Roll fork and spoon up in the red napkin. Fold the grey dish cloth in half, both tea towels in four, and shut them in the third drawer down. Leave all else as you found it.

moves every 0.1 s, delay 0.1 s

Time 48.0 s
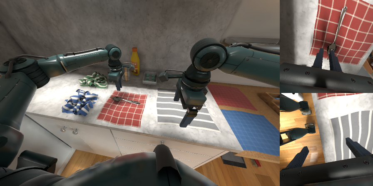C543 R540576304500600500506500600110e611532281 L471594360500600499482499402018e413539312 E512542

L524500504500505500500 B500500524
L523500504500505500500 B500500524
L523500503500504500500 B500500523
L522500502500504500500 B500500521
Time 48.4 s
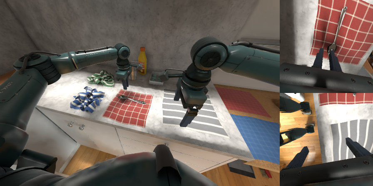C543 R540575305500600500506500600110e611531282 L483593362500600500474500404018e423538316 E512542

L521500502500504500500 B500500520
L519500502500504500500 B500500519
L517500501500504500500 B500500518
L515500501500503500500 B500500515
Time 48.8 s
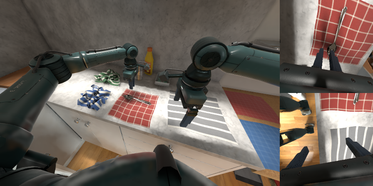C543 R540575305500600500506500600110e611531281 L491593363500600500469500405018e430538319 E512542

L512500501501502500500 B500500513
L510500500501502500500 B500500510
L508500500 B500500508
L505500500500501500500 B500500505
